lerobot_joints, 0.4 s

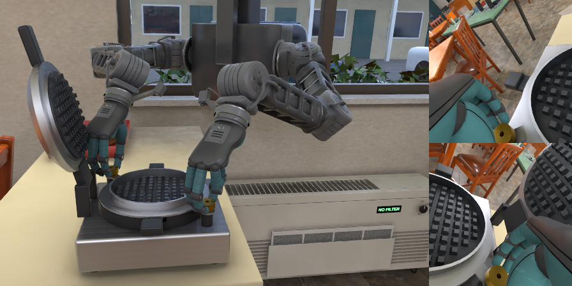R joints 88 10 -86 65 58 -69 54, 696 15 965, 0 0 -100, 100 9 0, 30, tips 13 23 124, 24 68 125, 6 67 125, -10 43 57. L joints 64 28 -39 66 40 -77 18, 741 272 966, -1 0 -100, -100 3 1, 29, tips 16 -25 124, 24 -67 125, 7 -69 125, -10 -43 55. Torso joints 281. Base. Camera 1284 560 1261, -85 -43 -29, -46 89 2
{"right_j1.pos": 88.5, "right_j2.pos": 10.3, "right_j3.pos": -86.5, "right_j4.pos": 64.9, "right_j5.pos": 57.8, "right_j6.pos": -69.1, "right_j7.pos": 54.4, "right_grip.pos": 31, "right_thumb_x.pos": 12.9, "right_thumb_y.pos": 23.0, "right_thumb_z.pos": 124.2, "right_index_x.pos": 24.0, "right_index_y.pos": 67.7, "right_index_z.pos": 124.8, "right_middle_x.pos": 6.2, "right_middle_y.pos": 67.5, "right_middle_z.pos": 124.9, "right_ring_x.pos": -9.9, "right_ring_y.pos": 42.6, "right_ring_z.pos": 56.6, "left_j1.pos": 64.5, "left_j2.pos": 27.7, "left_j3.pos": -38.8, "left_j4.pos": 66.3, "left_j5.pos": 39.7, "left_j6.pos": -77.3, "left_j7.pos": 17.7, "left_grip.pos": 30, "left_thumb_x.pos": 15.9, "left_thumb_y.pos": -24.6, "left_thumb_z.pos": 124.4, "left_index_x.pos": 24.3, "left_index_y.pos": -67.0, "left_index_z.pos": 124.8, "left_middle_x.pos": 6.6, "left_middle_y.pos": -69.3, "left_middle_z.pos": 125.4, "left_ring_x.pos": -10.0, "left_ring_y.pos": -43.3, "left_ring_z.pos": 55.5, "t1.pos": 280.8, "forward.pos": 0.0, "left.pos": 0.0, "turn_left.pos": 0.0}

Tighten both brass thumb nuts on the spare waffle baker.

{"right_j1.pos": 85.4, "right_j2.pos": 13.0, "right_j3.pos": -79.6, "right_j4.pos": 58.1, "right_j5.pos": 82.4, "right_j6.pos": -58.4, "right_j7.pos": -2.1, "right_grip.pos": 31, "right_thumb_x.pos": 14.4, "right_thumb_y.pos": 23.9, "right_thumb_z.pos": 124.2, "right_index_x.pos": 24.1, "right_index_y.pos": 67.9, "right_index_z.pos": 124.8, "right_middle_x.pos": 6.2, "right_middle_y.pos": 68.6, "right_middle_z.pos": 124.9, "right_ring_x.pos": -9.8, "right_ring_y.pos": 40.1, "right_ring_z.pos": 65.6, "left_j1.pos": 68.0, "left_j2.pos": 19.9, "left_j3.pos": -42.7, "left_j4.pos": 61.5, "left_j5.pos": 17.7, "left_j6.pos": -92.7, "left_j7.pos": 58.1, "left_grip.pos": 31, "left_thumb_x.pos": 15.4, "left_thumb_y.pos": -23.7, "left_thumb_z.pos": 124.4, "left_index_x.pos": 23.8, "left_index_y.pos": -68.0, "left_index_z.pos": 124.8, "left_middle_x.pos": 6.5, "left_middle_y.pos": -69.2, "left_middle_z.pos": 125.3, "left_ring_x.pos": -9.9, "left_ring_y.pos": -41.3, "left_ring_z.pos": 63.5, "t1.pos": 279.2, "forward.pos": 0.0, "left.pos": -0.1, "turn_left.pos": 0.0}
